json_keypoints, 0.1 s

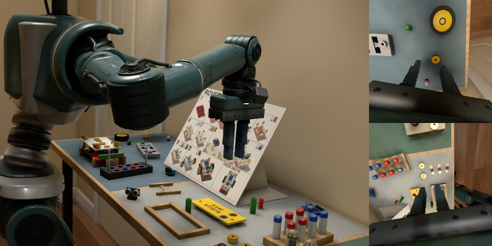R 279 -420 221, 0 0 -100, -100 -10 0, 19. L 512 526 86, 0 -1 -100, 40 92 -1, 42. Base. Camera -278 -1185 471, 49 85 -20, 87 -49 5
{"right": {"points": [279.0, -420.6, 340.5, 298.8, -418.3, 220.5, 259.5, -422.1, 220.5]}, "left": {"points": [512.4, 526.5, 206.4, 524.5, 554.4, 86.2, 499.9, 497.3, 86.6]}, "base": [0.0, 0.0, 0.000]}

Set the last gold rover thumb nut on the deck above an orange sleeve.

{"right": {"points": [279.2, -420.7, 340.4, 299.1, -418.4, 220.4, 259.8, -422.2, 220.4]}, "left": {"points": [522.1, 537.3, 178.1, 530.4, 567.9, 58.3, 514.3, 507.9, 57.9]}, "base": [-0.1, 0.1, 0.000]}
